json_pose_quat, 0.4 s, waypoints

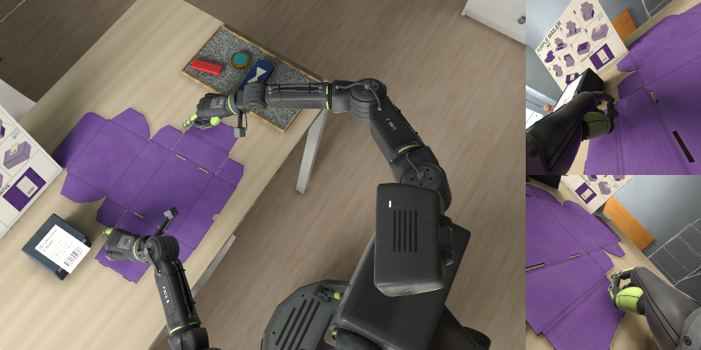R 648 -298 783, 17 6 -98, 94 29 18, 0, tips 32 78 94, 29 106 124, 5 40 64, -10 37 59, -22 38 55. L 657 123 777, 17 2 -99, -98 -12 -17, 0, tips 32 -78 94, 29 -110 121, 5 -40 64, -10 -38 59, -22 -37 55. Base. Camera 159 422 2306, 16 -39 -91, -89 -46 4
{"right": {"position": [0.648, -0.298, 0.783], "rotation": [0.052, 0.593, 0.800, 0.076], "gripper": 0.000, "thumb": [0.032, 0.078, 0.094], "index": [0.029, 0.106, 0.124], "middle": [0.005, 0.040, 0.064], "ring": [-0.010, 0.037, 0.059], "little": [-0.022, 0.038, 0.055]}, "left": {"position": [0.657, 0.123, 0.777], "rotation": [0.066, -0.745, 0.661, -0.056], "gripper": 0.000, "thumb": [0.032, -0.078, 0.094], "index": [0.029, -0.110, 0.121], "middle": [0.005, -0.040, 0.064], "ring": [-0.010, -0.038, 0.059], "little": [-0.022, -0.037, 0.055]}, "base": [0.000, 0.000, 0.000]}

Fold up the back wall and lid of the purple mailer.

{"right": {"position": [0.589, -0.292, 0.783], "rotation": [0.052, 0.596, 0.797, 0.076], "thumb": [0.033, 0.078, 0.095], "index": [0.029, 0.111, 0.122]}, "left": {"position": [0.604, 0.140, 0.776], "rotation": [0.057, -0.687, 0.722, -0.059], "thumb": [0.033, -0.078, 0.095], "index": [0.029, -0.108, 0.122], "middle": [0.005, -0.040, 0.065], "ring": [-0.010, -0.037, 0.059], "little": [-0.022, -0.038, 0.056]}}
